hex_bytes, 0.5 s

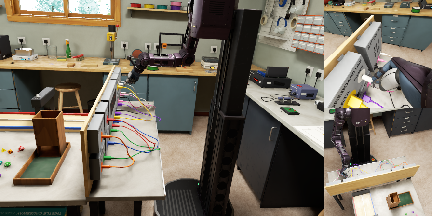R -202 422 1404, -55 75 -36, -7 39 92, 0, tips 13 30 106, 19 42 106, 5 38 53, -8 35 48, -18 34 43. Base. Camera 611, 2 38 93, 100 -6 0

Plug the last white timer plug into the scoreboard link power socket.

801800801800800800FFF7FD8028017F68128078007F18288047F08207FC81080B800800800
